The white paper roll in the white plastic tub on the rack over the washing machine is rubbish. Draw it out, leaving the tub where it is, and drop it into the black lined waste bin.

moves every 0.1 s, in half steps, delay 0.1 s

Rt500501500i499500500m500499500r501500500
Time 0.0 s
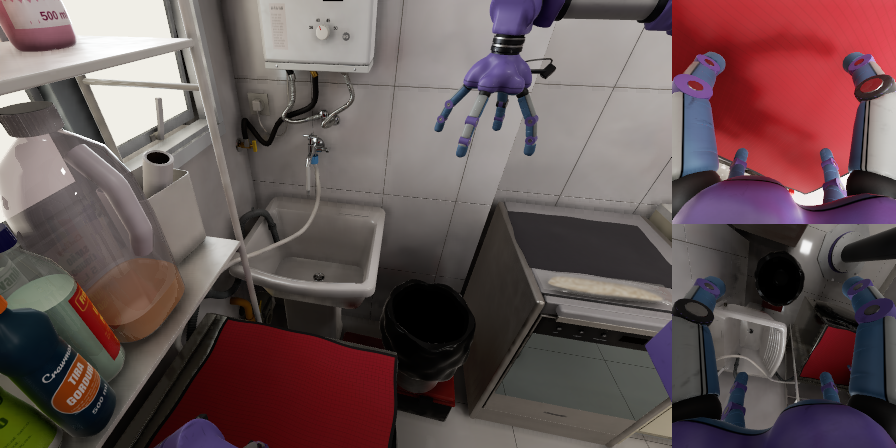C537 R588571434500600500434500425195t500390679i609500679m500609679r391500679 L455683281500600500533500594195t500610679i610500679m500390679r390500679

R494500500499500504500t500512500i488500500m500488500r512500500
R486500499495498507500
R474502496493494512500t500510500i489500500m500489500r511500500
R459504494490492520500t500506499i490500499m500490499r510500499
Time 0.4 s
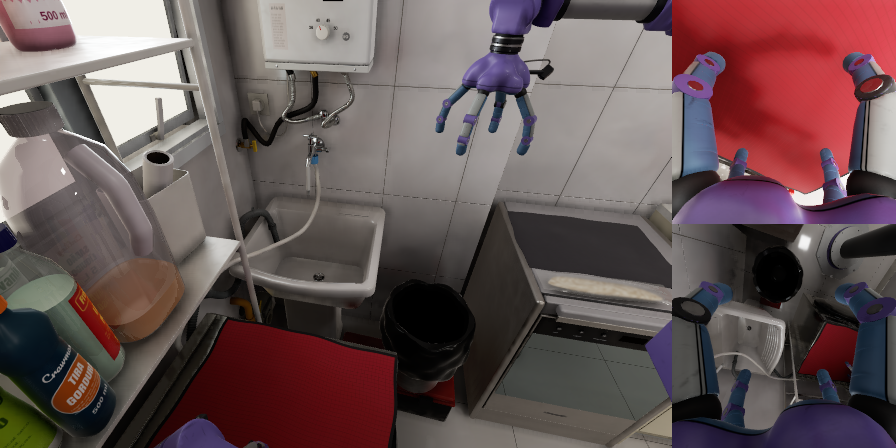C537 R586571433497600498435496425177t500401679i598500679m500598679r402500679 L455683281500600500533500594195t500610679i610500679m500390679r390500679

R445504493485492526500t500505500i489500500m500489500r511500500
R435504496484492530500t500505500i489500500m500489500r511500500
R428504497485492533500t500507500i488500500m500488500r512500500
R425504500484492535500t500508500i489500500m500489500r511500500
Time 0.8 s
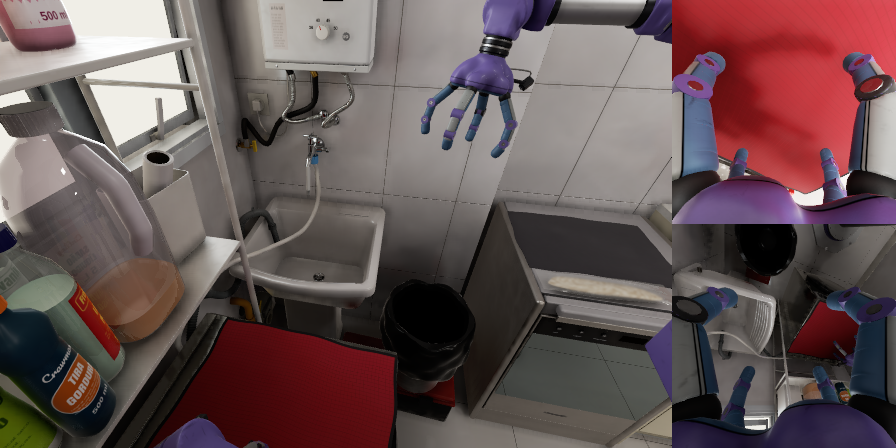C537 R571572432476596485443474422156t500409679i584500679m500584679r416500679 L455683281500600500533500594195t500610679i610500679m500390679r390500679

R424504502483494536500t500509500i489500500m500489500r511500500
R422508506485496537500t500509500i488500500m500488500r512500500
R422510506485496537500t500509500i488500500m500488500r512500500
R421512503483496536500t500509500i488500500m500488500r512500500
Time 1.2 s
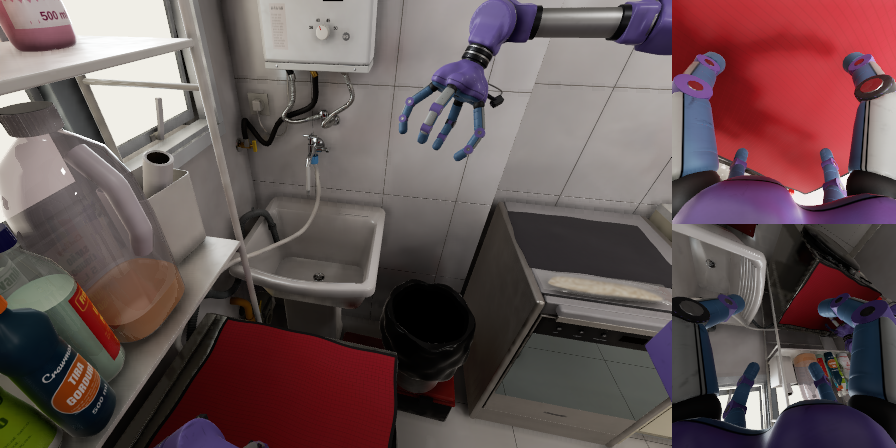C537 R556573432456586475455454424134t500419679i572500679m500572679r428500679 L455683281500600500533500594195t500610679i610500679m500390679r390500679

R425514498483496536500t500509500i489500500m500489500r511500500
R429514495485496537500t500509500i495500500m500495500r505500500
R434512493485496537500t500511500i496500500m500496500r504500500
R439512491485496537500t500512500
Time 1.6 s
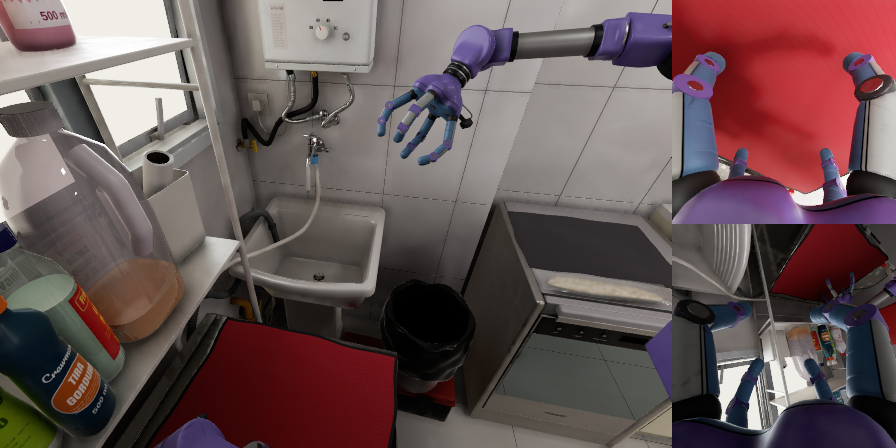C537 R539575431437569463472436429112t500430679i562500679m500562679r438500679 L455683281500600500533500594195t500610679i610500679m500390679r390500679

R447510487488498536500t500508499i485500497m500485497r515500497
R454506486488500536500t500504500i499500500m500499500r501500500
R460504486488502536500t500511498i486500497m500486497r515500497
R466506489489504534500t500501500i506500501m500506501r494500501
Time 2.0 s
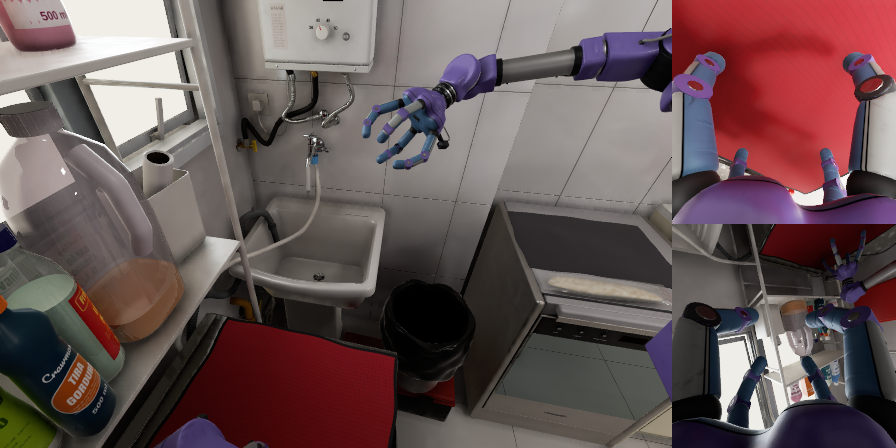C537 R527576428423547456491424435095t500440679i554500678m500555678r445500678 L455683281500600500533500594195t500610679i610500679m500390679r390500679

R471508491490508535500
R478510491490512535500t500495501
R487512495489516534500
R494514493489520532500
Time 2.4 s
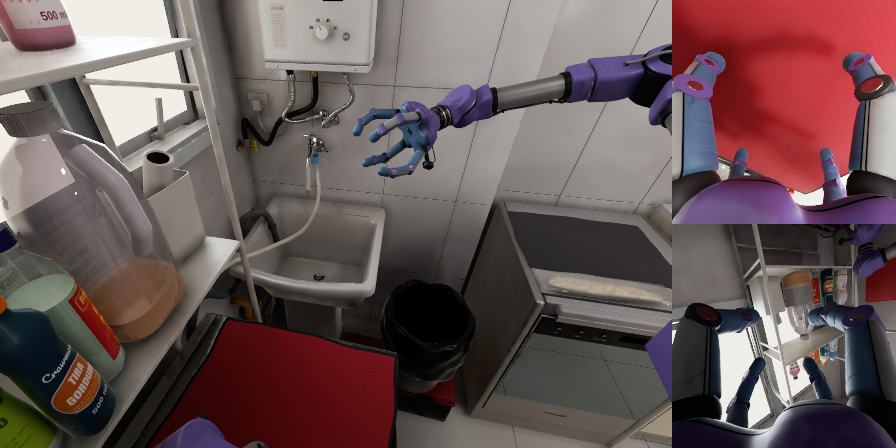C537 R521577426411523459506420441098t500441679i558500679m500558679r442500679 L455683281500600500533500594195t500610679i610500679m500390679r390500679

R499516491491520527500i501500500m500501500
R502516490492518520500r499500500
R500514489493516519500
R497508490494514515500
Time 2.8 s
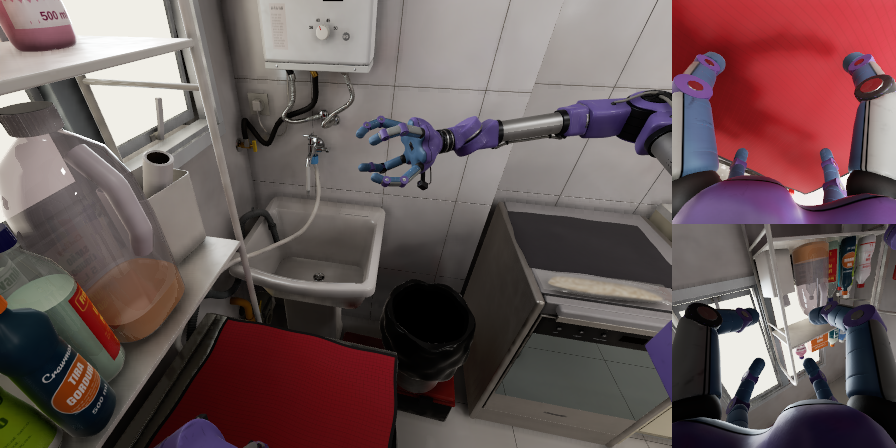C537 R521580425404502473514418445099t500441679i559500679m500559679r441500679 L455683281500600500533500594195t500610679i610500679m500390679r390500679

R497502492496512509500
R497500492495508507500
R499500493495508507500
R499502493498508506500
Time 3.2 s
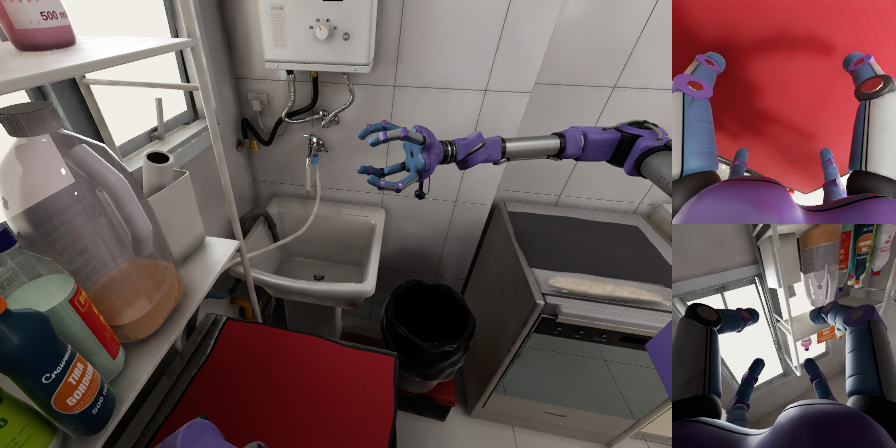C537 R520580423402496479515417446099t500441679i559500679m500559679r440500679 L455683281500600500533500594195t500610679i610500679m500390679r390500679

R499502493498508506500
R498500495496508505500
R496500494497508503500
R496500488497506503500
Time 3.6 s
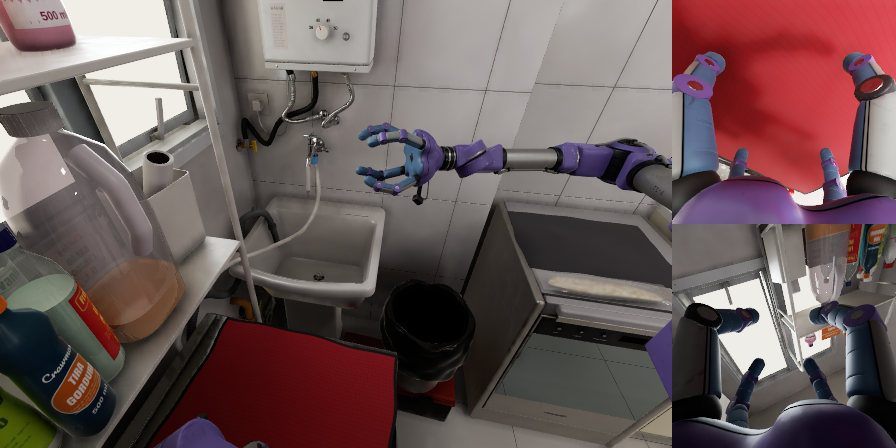C537 R519580422401492485515416447099t500441679i559500679m500559679r440500679 L455683281500600500533500594195t500610679i610500679m500390679r390500679

R496500490499506504500
R493496495498510506500
R490490494495514507500
R486486488493516506500
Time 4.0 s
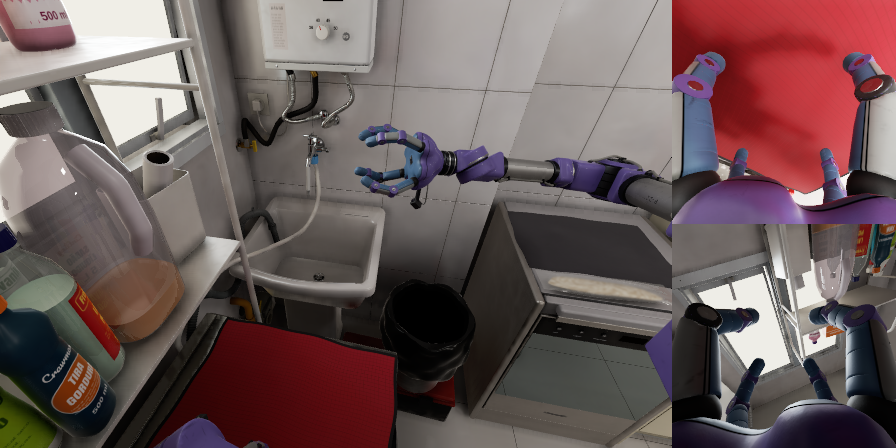C537 R518579421401488492514416448099t500441679i559500679m500559679r440500679 L455683281500600500533500594195t500610679i610500679m500390679r390500679

R481486484494518504500
R478484485495518502500
R474484483496516500500
R473484483495514496500
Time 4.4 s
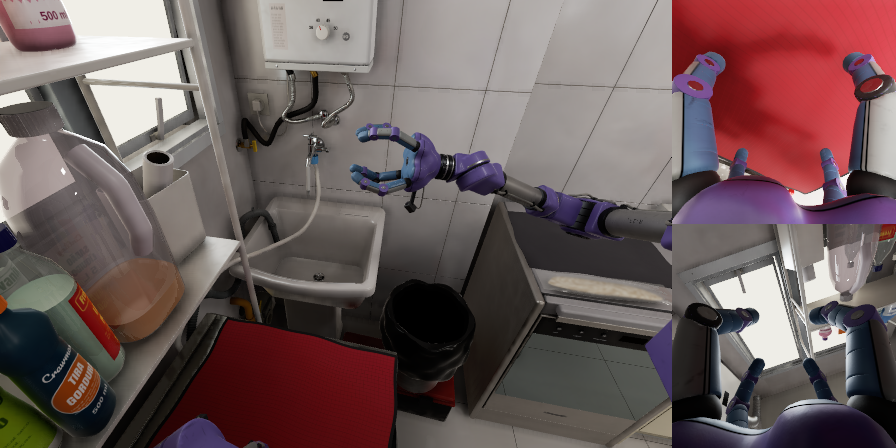C537 R514576418401486505510414450099t500441679i559500679m500559679r440500679 L455683281500600500533500594195t500610679i610500679m500390679r390500679

R466482478496512494500
R462480476499510491500
R455480473503506488500
R448476468505504487500
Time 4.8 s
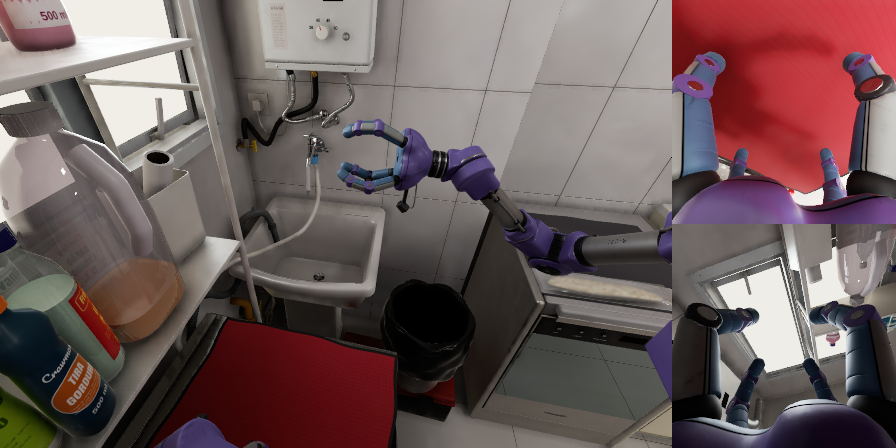C537 R506572414401491513501413450099t500441679i559500679m500559679r440500679 L455683281500600500533500594195t500610679i610500679m500390679r390500679

R439472465507502488500
R431466462508500486500
R425460461507500481500
R418454458507500481500
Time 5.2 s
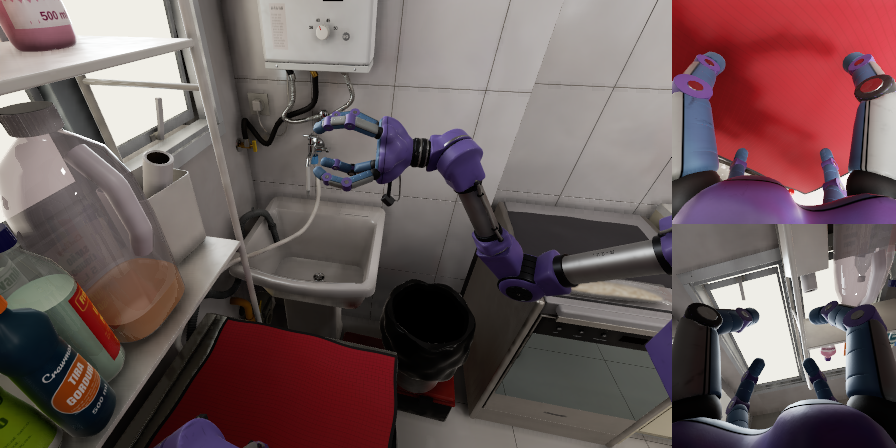C537 R493565406401501513492416446099t500441679i559500679m500559679r440500679 L455683281500600500533500594195t500610679i610500679m500390679r390500679

R413452454508502480500
R411454454506504479500
R412454450506504479500
R415454449507504477500
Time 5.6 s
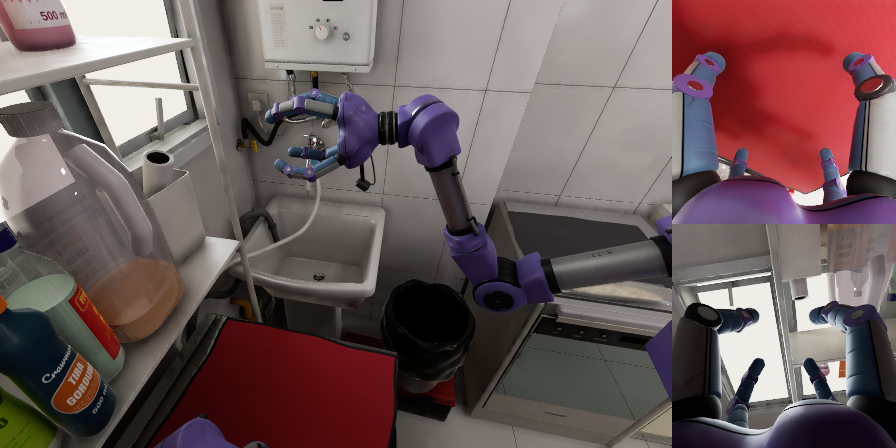C537 R474556396402515514480422441099t500441679i559500679m500559679r440500679 L455683281500600500533500594195t500610679i610500679m500390679r390500679

R421456449507506477500
R429462450508506480500
R444470458507506481500
R462478470505504487500
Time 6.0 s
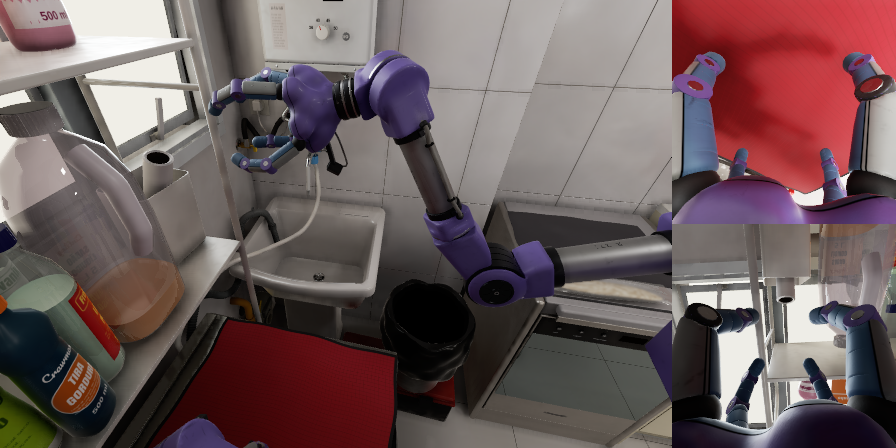C537 R457547384406530518466430437099t500441679i559500679m500559679r440500679 L455683281500600500533500594195t500610679i610500679m500390679r390500679

R481486484503504493500
R493498497
R497502501500500500500
hold
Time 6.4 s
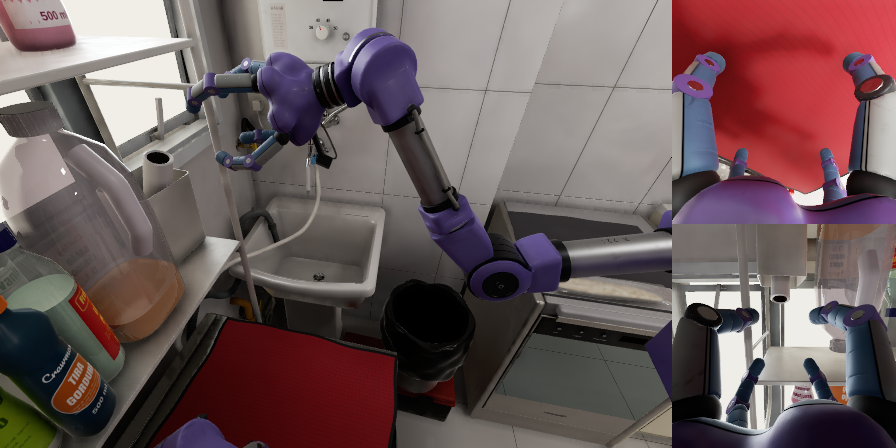C537 R453545380408534520461434436099t500441679i559500679m500559679r440500679 L455683281500600500533500594195t500610679i610500679m500390679r390500679

R500500504
R495500502
R484500502501504503500
R467500502502506505500
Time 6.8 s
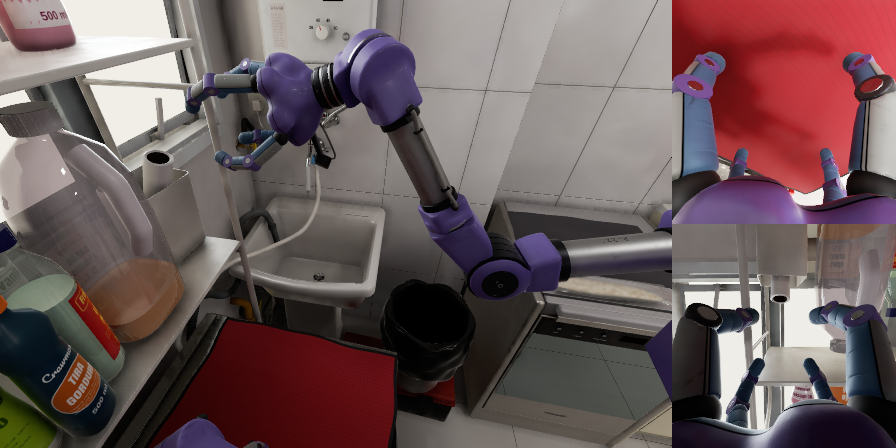C537 R453545381408534520461433436099t500441679i559500679m500559679r440500679 L455683281500600500533500594195t500610679i610500679m500390679r390500679

R447500503503508508500
R436500503503510510500
R436500503504510512500
R439498502504508512500
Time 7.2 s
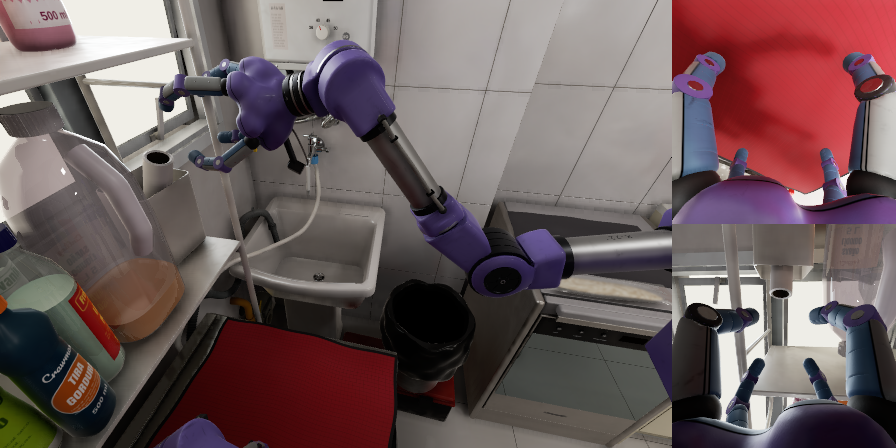C537 R441545382408529526461433437099t500441679i559500679m500559679r440500679 L455683281500600500533500594195t500610679i610500679m500390679r390500679

R442498505504508512500
R444498506503508514500
R446498506505508515500
R447496509505508515500
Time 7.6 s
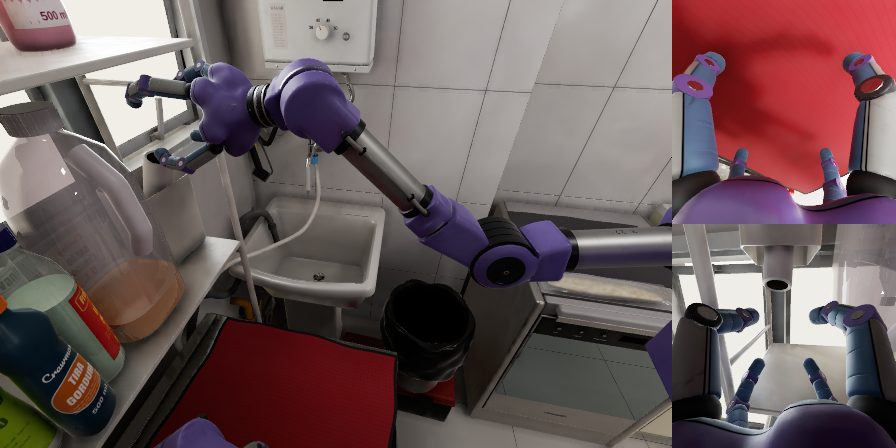C537 R427544383408518534464431438099t500441679i559500679m500559679r440500679 L455683281500600500533500594195t500610679i610500679m500390679r390500679

R448496512504506517500
R450500519504504517500
R453504526504504517500
R460512529505504515500
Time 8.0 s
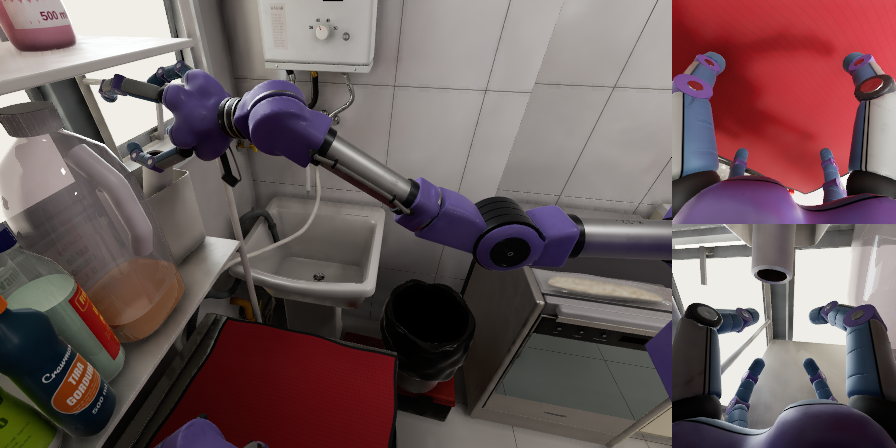C537 R417543387408508537468429437099t500441679i559500679m500559679r440500679 L455683281500600500533500594195t500610679i610500679m500390679r390500679

R472526528504502512500
R482540523503502508500
R491550518502502505500
R496552509503502503500
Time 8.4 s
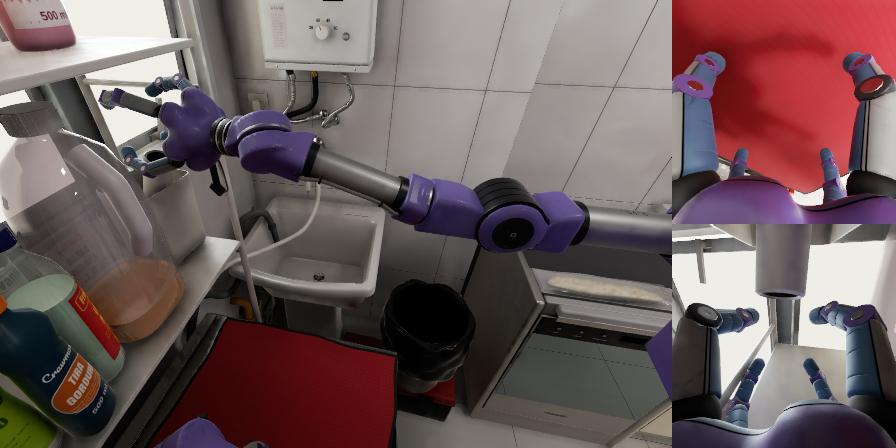C537 R412549392408500539473429436099t500441679i559500679m500559679r440502679 L455683281500600500533500594195t500610679i610500679m500390679r390500679

R500552506501504503500
R502544501499504502500
R502536494
R501524496500502500500
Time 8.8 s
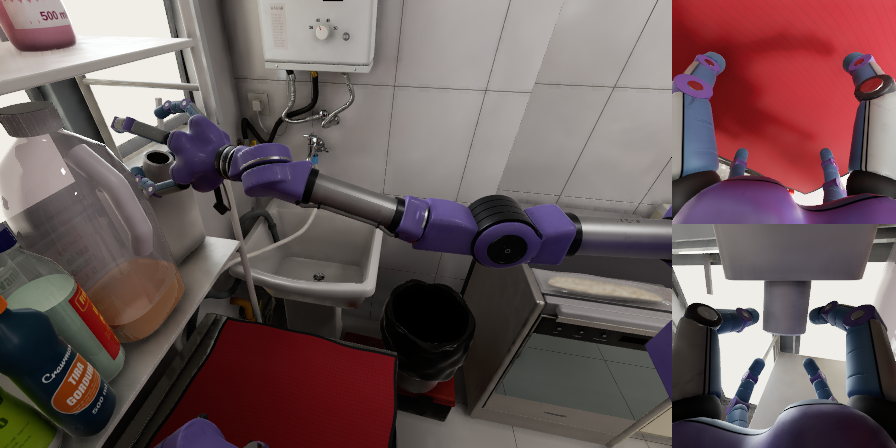C537 R412559393409498541472429436099t500441679i559500679m500559679r440500679 L455683281500600500533500594195t500610679i610500679m500390679r390500679

R503514499
hold
hold
hold
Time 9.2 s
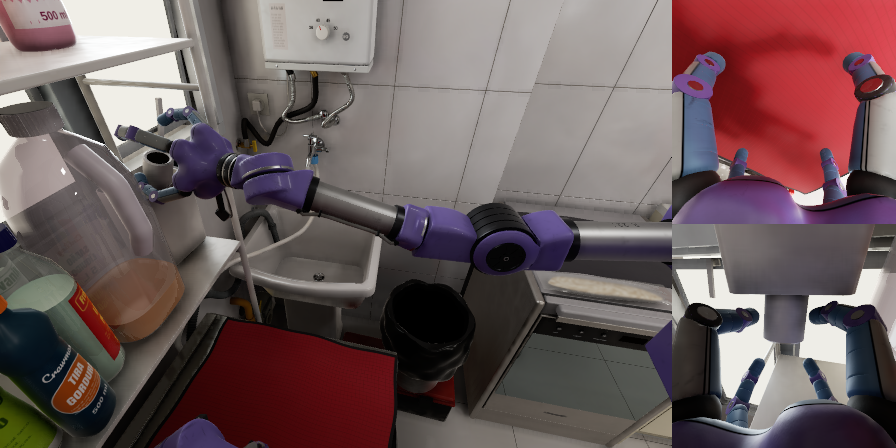C537 R412562392409498542472429436099t500441679i559500679m500559679r440500679 L455683281500600500533500594195t500610679i610500679m500390679r390500679

Rt500511500i490500500m500490500r510500500
Rt500512500i488500500m500488500r512500500
Rt500512500i488500500m500488500r512500500
Rt500512500i488500500m500488500r512500500
Rt500499500i501500500m500488500r512500500
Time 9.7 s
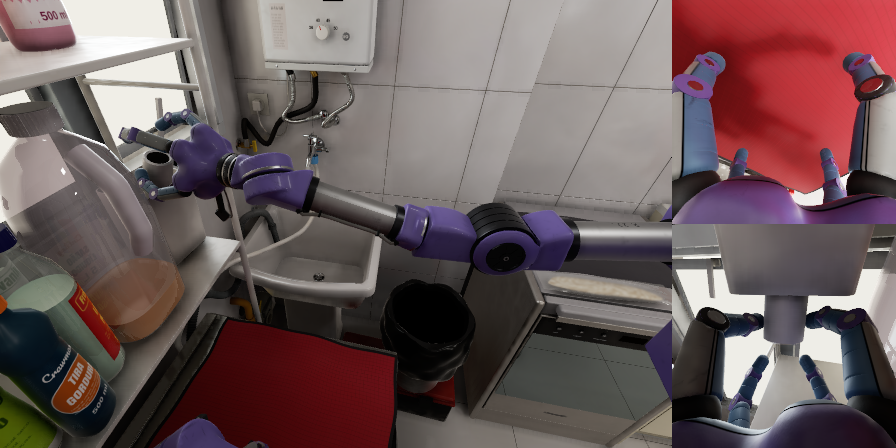C537 R412562392409498542472429436077t500452679i550501679m500548679r452500679 L455683281500600500533500594195t500610679i610500679m500390679r390500679

Rt500503499i494498498m500496499r504500499
Rt500506496i487497495m500493496r507500496
Rt500513495i480498493m500490494r510500494
R501496498499500502500i483498494
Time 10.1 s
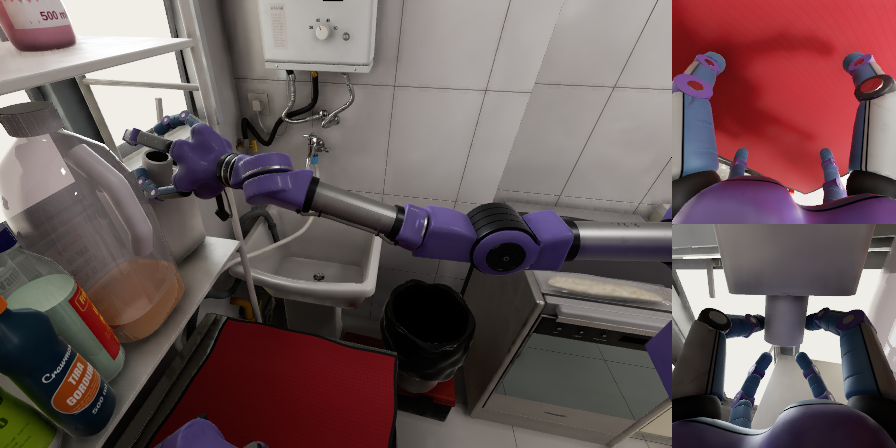C537 R412562392409498542472429436065t500454678i547502678m500539677r461500676 L455683281500600500533500594195t500610679i610500679m500390679r390500679

R502486494502498505500t500512497i483495495m500492498r508500498
R509474488504496510500i485492496
R517462485505496515500i486491496
R523452479506494517500
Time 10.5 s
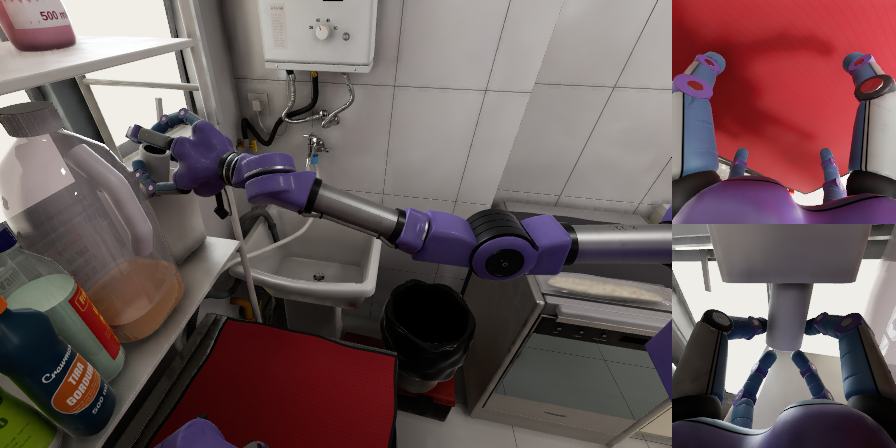C537 R414557390409491540478428434051t500459678i542505677m500529673r471500673 L455683281500600500533500594195t500610679i610500679m500390679r390500679

R529448477509492521500
R536450480507492525500i487490496
R546450482507492526500
R555448485507492526500
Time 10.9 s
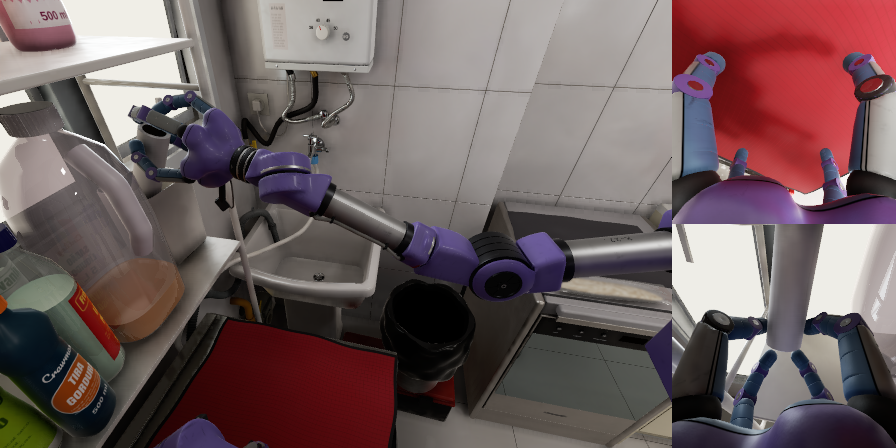C537 R420547386409477535491429430050t500459678i542504678m500529673r471500673 L455683281500600500533500594195t500610679i610500679m500390679r390500679

R564448491505494526500
R572450497503496525500i486490495
R579448501499498523500
R585448508497500518500
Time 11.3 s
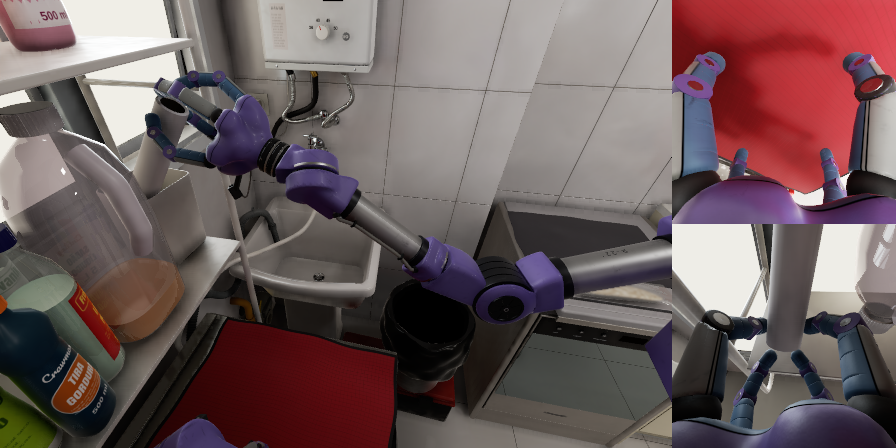C537 R434535384413460530506431428051t500459678i543504678m500529673r471500673 L455683281500600500533500594195t500610679i610500679m500390679r390500679

R588446511494502510500
R587448513490504503500
R585454513489504496500t500510497
R580464510491504490500
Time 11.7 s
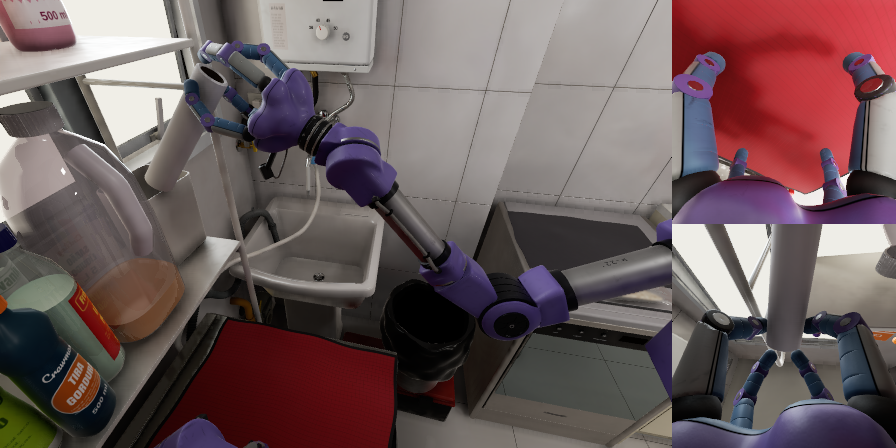C537 R453524386416458534509428431051t500459678i543503678m500529673r471500673 L455683281500600500533500594195t500610679i610500679m500390679r390500679

R574470508493504484500
R569478506494502483500
R568482503494500483500
R557486503496500483500i486489495
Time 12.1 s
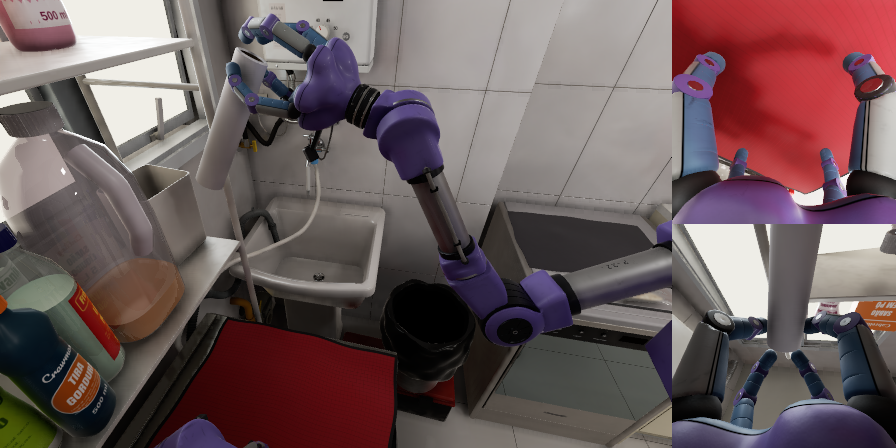C537 R470519388412469537499424435050t500459678i543503678m500529673r471500673 L455683281500600500533500594195t500610679i610500679m500390679r390500679

R542488502498502488500
R525494501500502494500
hold
hold
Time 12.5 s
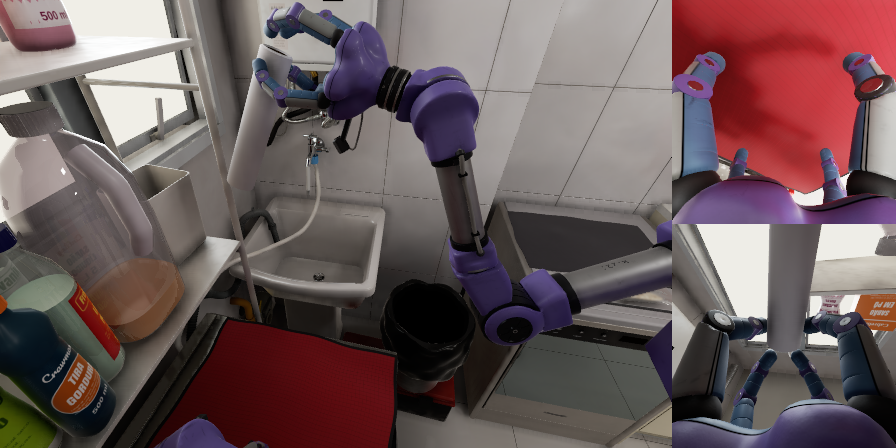C537 R478517388410477537493424436050t500459678i543503678m500529673r471500673 L455683281500600500533500594195t500610679i610500679m500390679r390500679

hold
hold
R509508506498502499500
R516518515497504497500
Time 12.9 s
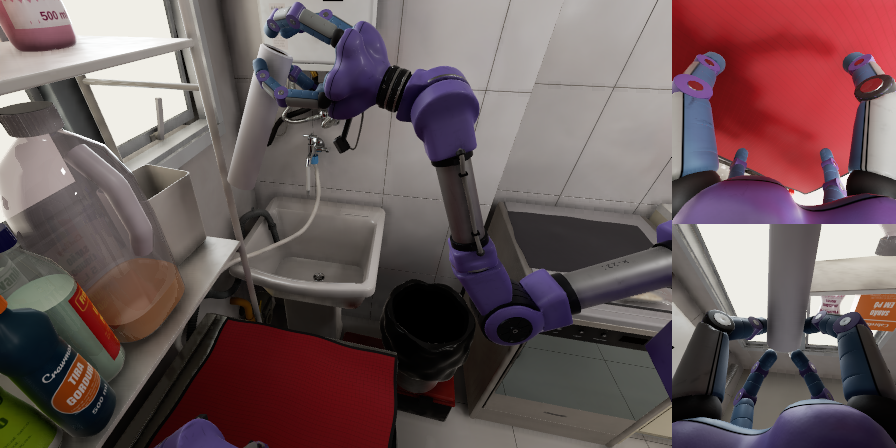C537 R478517388410477538493424436050t500459678i543503678m500529673r471500673 L455683281500600500533500594195t500610679i610500679m500390679r390500679

R526532526497508497500
R536546534497512497500
R548558543496516494500
R556564548495518491500
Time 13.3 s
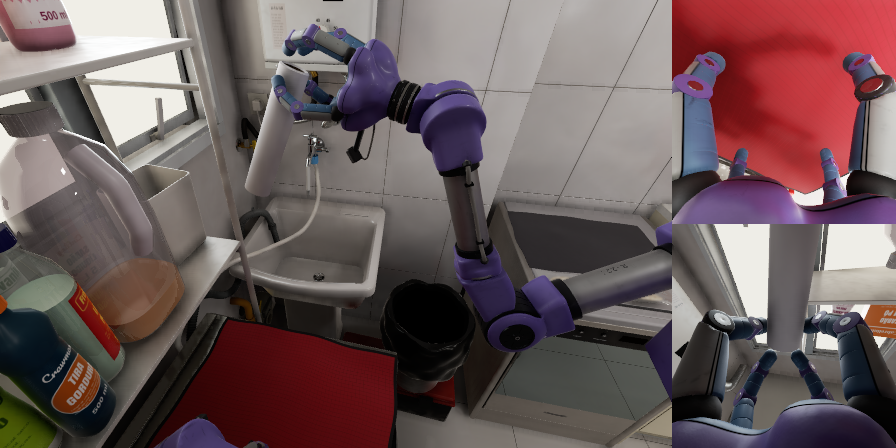C537 R485526394413480544486422438050t500459678i543503678m500529673r471500673 L455683281500600500533500594195t500610679i610500679m500390679r390500679

R560570550495518491500
R561572548493518491500
R561572548493520491500
R561572546495522491500
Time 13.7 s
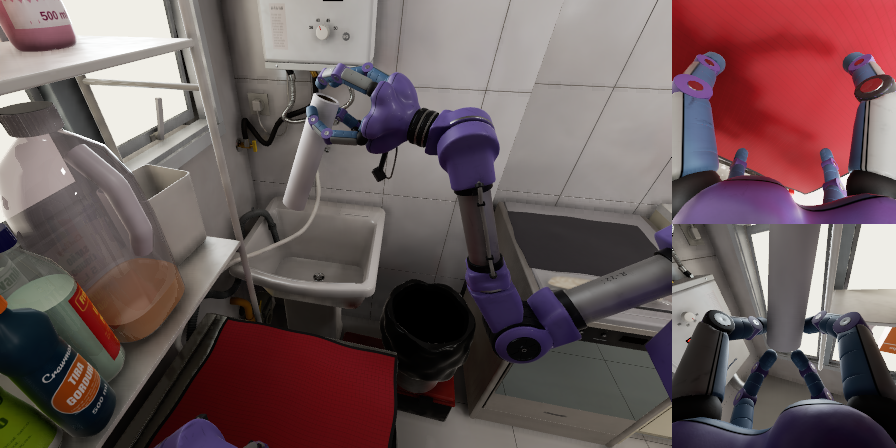C537 R498541405418488556474421444050t500459678i543503678m500529673r471500673 L455683281500600500533500594195t500610679i610500679m500390679r390500679

R562572544495522491500
R562574544493522491500
R563574542494522489500
R564574540494522489500
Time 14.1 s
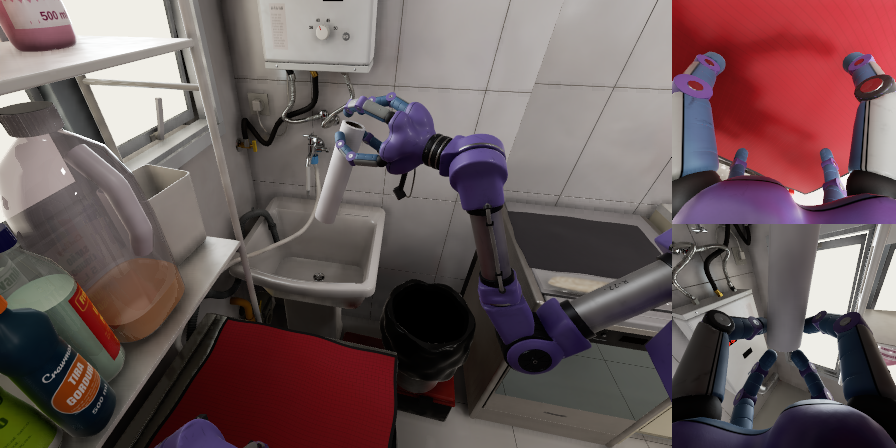C537 R512557415427496568460421452050t500459678i543503678m500529673r471500673 L455683281500600500533500594195t500610679i610500679m500390679r390500679

R565576537494522489500
R565576537496522490500
R564578534496522490500
R563580532494522489500
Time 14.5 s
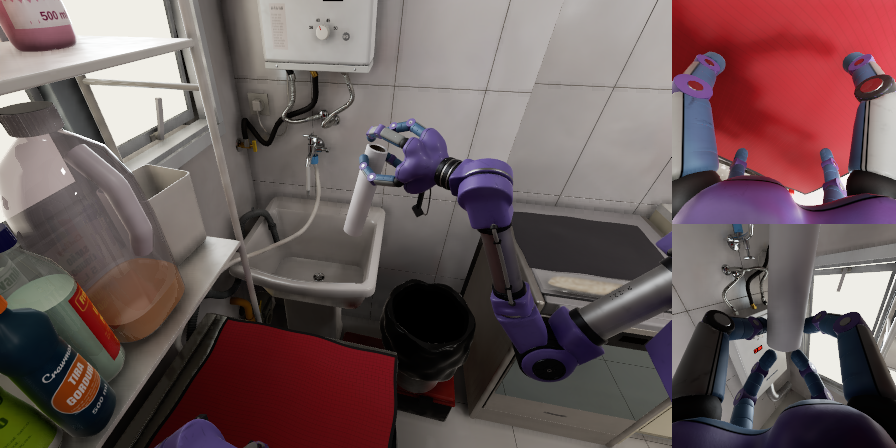C537 R528576425440504580446424463050t500459678i543503678m500529673r471500673 L455683281500600500533500594195t500610679i610500679m500390679r390500679

R562580529494522487500
R562580527496522488500
R561584526496522488500
R559584524496522488500
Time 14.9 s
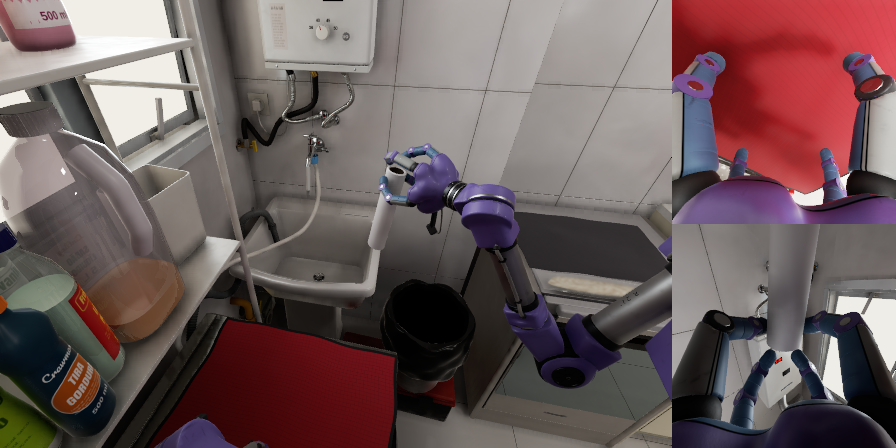C537 R540592430452511587436428473050t500459678i543503678m500529673r471500673 L455683281500600500533500594195t500610679i610500679m500390679r390500679

R558586521496522490500
R557588519496520490500
R554590515496520490500
R552590514496518490500
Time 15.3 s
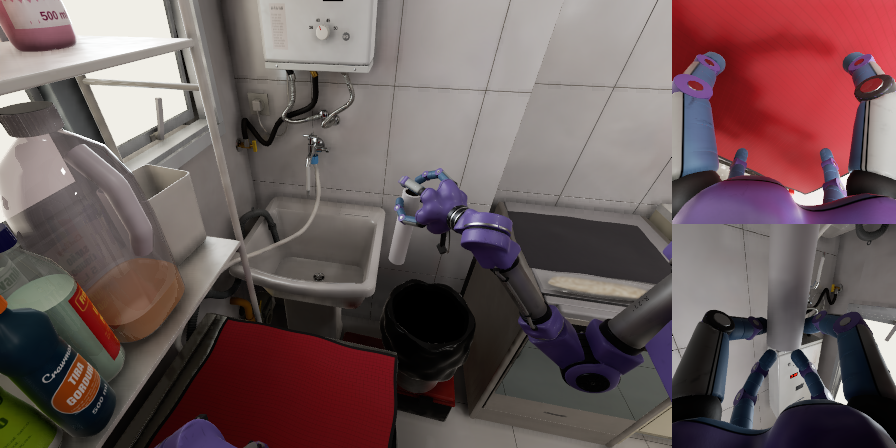C537 R554611435466516593428432485050t500459678i543503678m500529673r471500673 L455683281500600500533500594195t500610679i610500679m500390679r390500679

R551592512497518490500
R551592512497518490500
R546594510497516492500
R544596509497514492500
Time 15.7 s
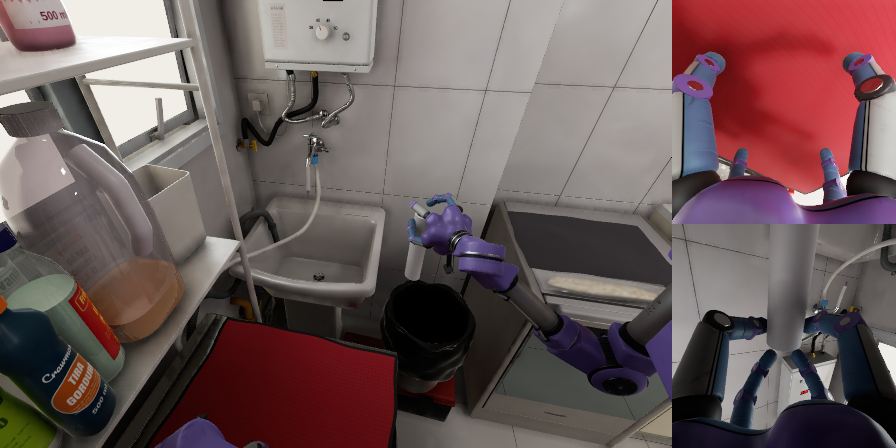C537 R565631437479520596422437496050t500459678i543503678m500529673r471500673 L455683281500600500533500594195t500610679i610500679m500390679r390500679

R543598506497512492500
R541600506498512495500
R536602506498510495500
R534600507498508495500
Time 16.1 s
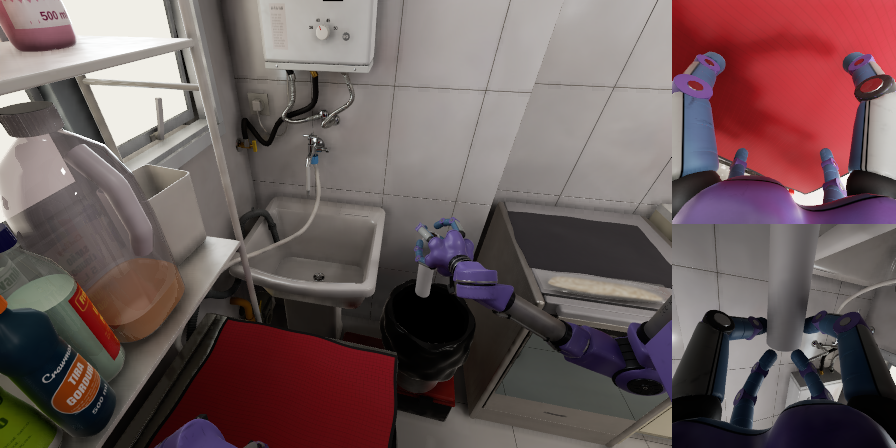C537 R575653439489521597420441504050t500459678i543503678m500529673r471500673 L455683281500600500533500594195t500610679i610500679m500390679r390500679

R529602507497508497500
R527604509496506499500
R522604509496504500500
R520604510496504500500
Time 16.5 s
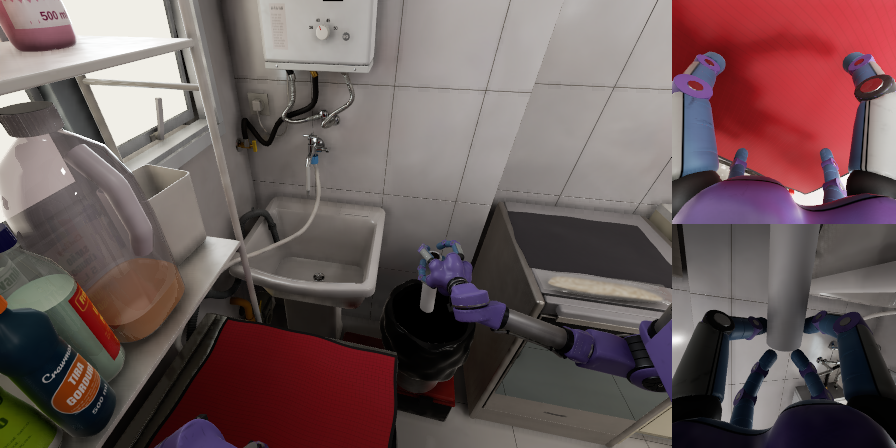C537 R581675441494523597419442508050t500459678i543503678m500529673r471500673 L455683281500600500533500594195t500610679i610500679m500390679r390500679

R515606510494502500500
R513606512491502501500
R513604512490502503500
R511602511492500503500
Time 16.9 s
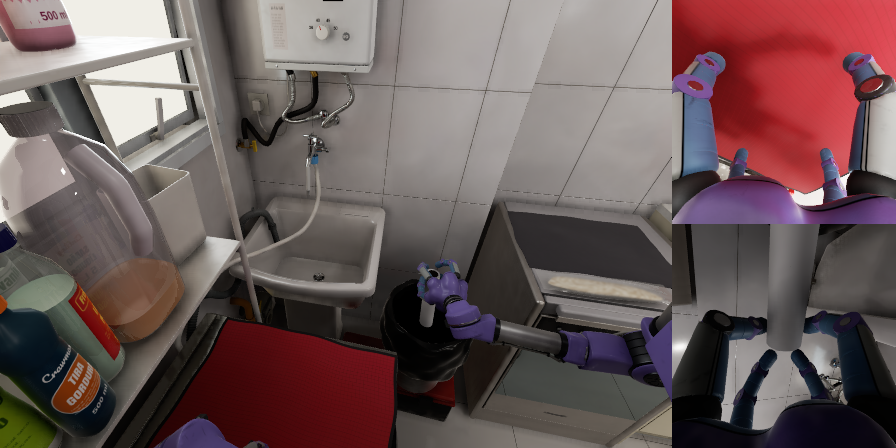C537 R584698443496527596420442513050t500459678i543503678m500529673r471500673 L455683281500600500533500594195t500610679i610500679m500390679r390500679

R510590508492500503500
R508574507490500503500
R504554506
R505536504495500502500
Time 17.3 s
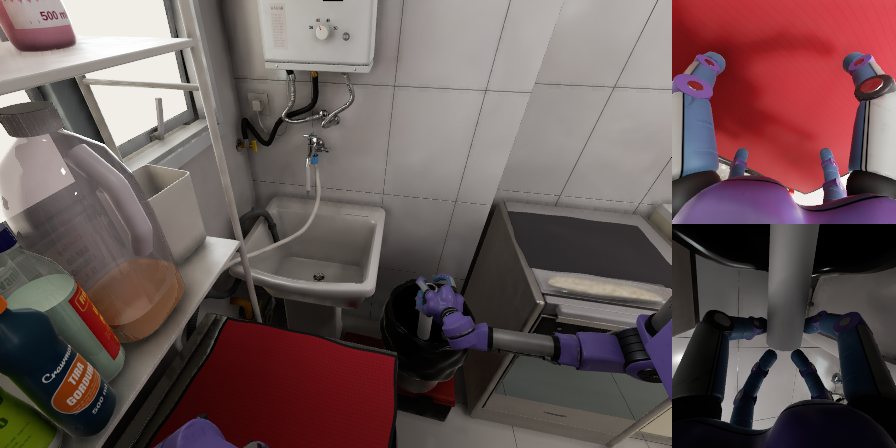C537 R586717445495532595421441516050t500459678i543503678m500529673r471500673 L455683281500600500533500594195t500610679i610500679m500390679r390500679

R501518503
hold
hold
hold
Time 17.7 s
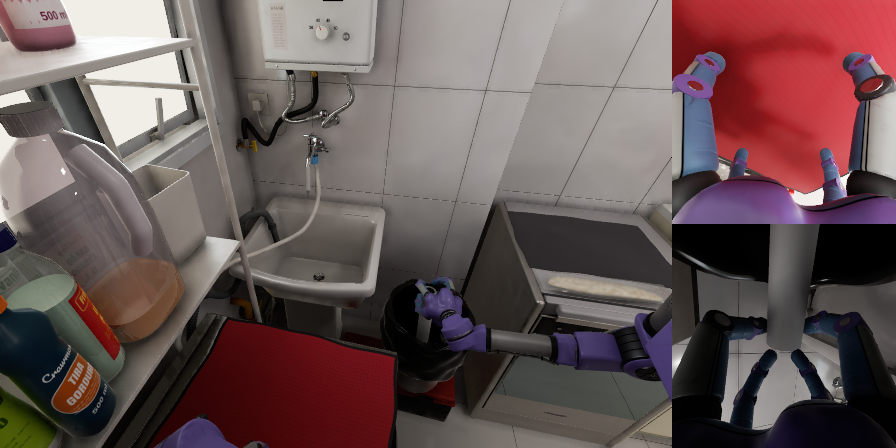C537 R587721446495533594422440517050t500459678i543503678m500529673r471500673 L455683281500600500533500594195t500610679i610500679m500390679r390500679

Rt500504498i493496498
Rt500501500i499500500
Rt500498500i502500500m500502500r498500500
Rt500496500i504499500m500505500r495500500
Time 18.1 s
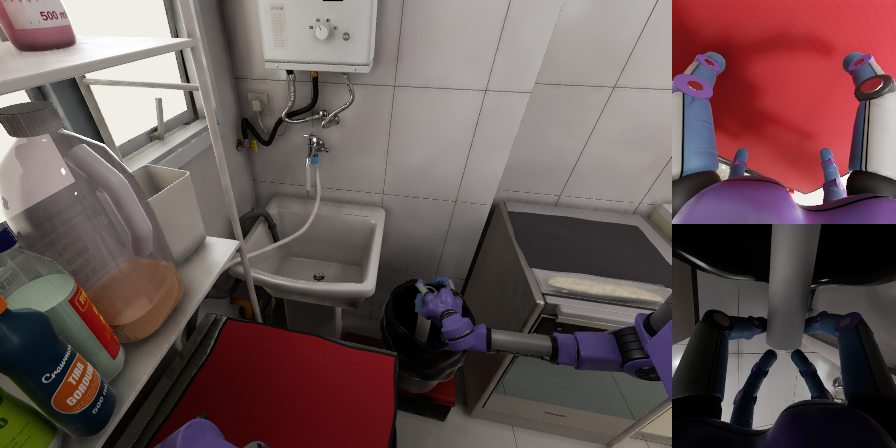C537 R587721446495533594422440517052t500458678i544504678m500529673r471500673 L455683281500600500533500594195t500610679i610500679m500390679r390500679

Rt500490500i510497500m500516503r484500503
Rt500481500i519496500m500525504r475500504
Rt500485500i515497500m500523504r477500504
Rt500492500i507499500m500517503r484500503
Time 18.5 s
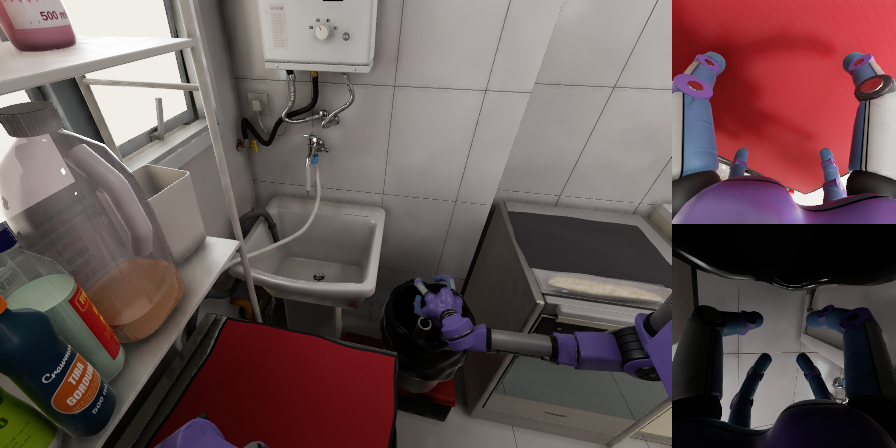C537 R587720446495533594422440517084t500443679i557501679m500546677r453500677 L455683281500600500533500594195t500610679i610500679m500390679r390500679

Rt500499500r491500502
Rt500501500i498500500
R501494496t500489500i511500500m500515500r485500500
R501484492t500481500i519500500m500521500r479500500
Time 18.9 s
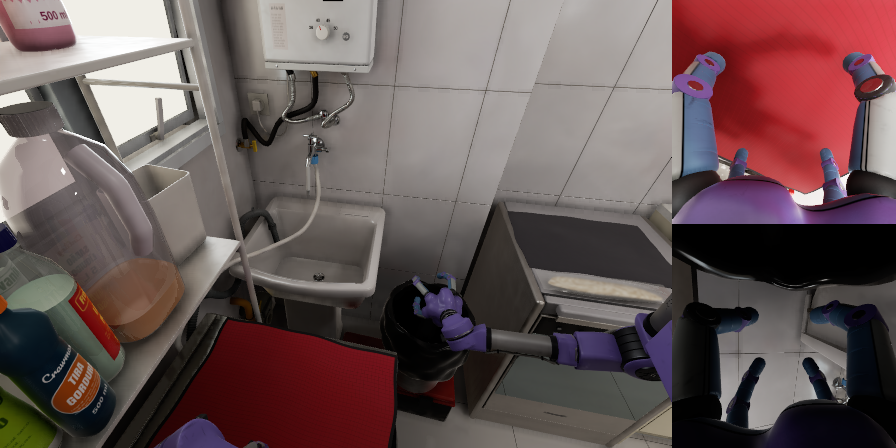C537 R587720446495533594422440517103t500438679i562500679m500560679r439500679 L455683281500600500533500594195t500610679i610500679m500390679r390500679

R500466485m500519500r481500500
R501448477
R501428470
R501414464501500498500m500502500
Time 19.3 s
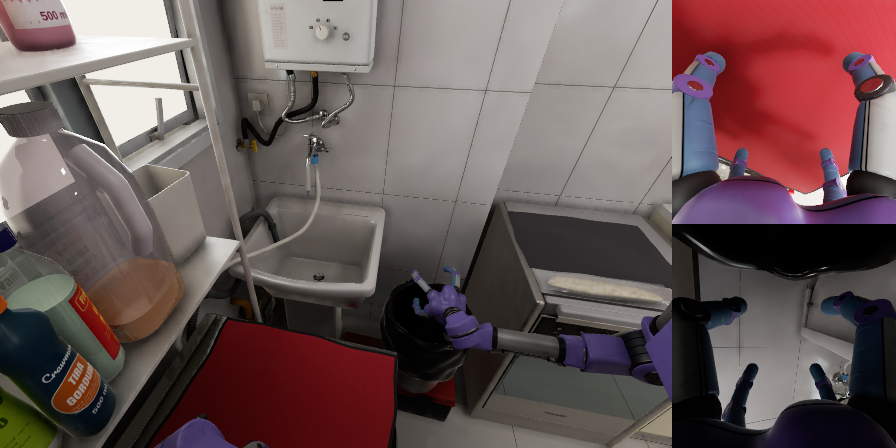C537 R587711442495534594422440517138t500421679i579500679m500578679r421500679 L455683281500600500533500594195t500610679i610500679m500390679r390500679

R500412463
R501422466
R501440475
R500458483
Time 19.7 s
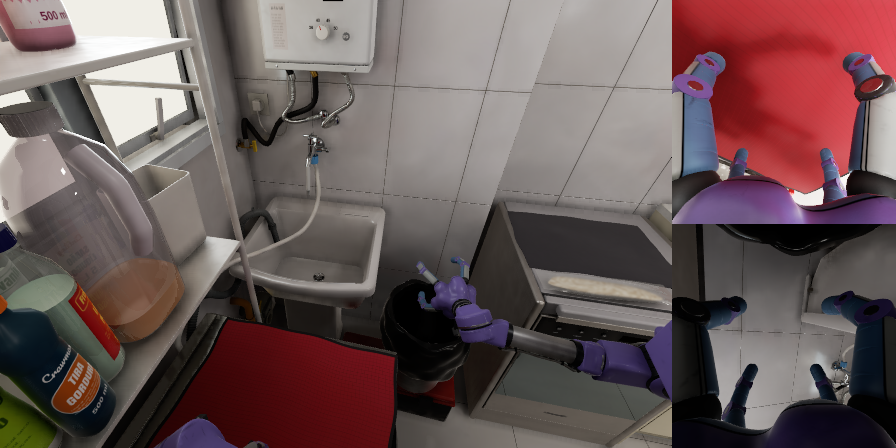C537 R587694434495534594421441517139t500420679i580500679m500580679r421500679 L455683281500600500533500594195t500610679i610500679m500390679r390500679

R502476490
R500490496
hold
hold
